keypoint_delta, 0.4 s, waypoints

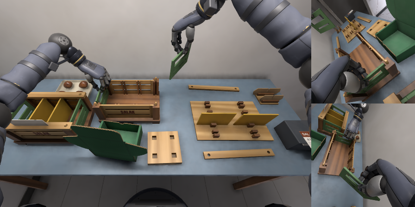R 99 287 484, 8 100 -3, -90 8 42, 2, tips 13 36 125, 21 56 124, 4 52 122, -12 65 122, -27 68 110. L -259 461 451, -7 100 -3, -99 -6 13, 2, tips 16 -38 125, 22 -56 125, 5 -54 123, -12 -65 122, -28 -67 109. Base. Head 0 52. Camera 607, 0 78 62, 100 0 0

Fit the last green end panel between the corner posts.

R500500500496500502504499498t501509497i500498499m500495497l500500500 L500517501504501497496500498t499491497i500503499m500504498r500499500l500500500 E501500
